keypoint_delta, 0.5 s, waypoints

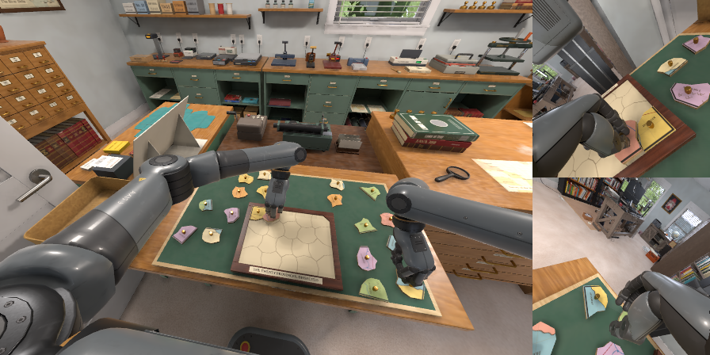R 377 529 180, -1 100 0, 14 0 -99, 27, tips 17 25 124, 26 69 124, 6 68 124, -13 40 67. L 19 558 385, -2 100 1, 18 -1 98, 2, tips 16 -37 124, 24 -54 126, 6 -57 125, -14 -43 57. Base. Camera 1440, 0 71 71, 100 0 0

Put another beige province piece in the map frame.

R550531472490500500514499497t500499500i500500500m500500500r500500499 L500500499499500497501500506t502490497i499507498m500505498r500500500
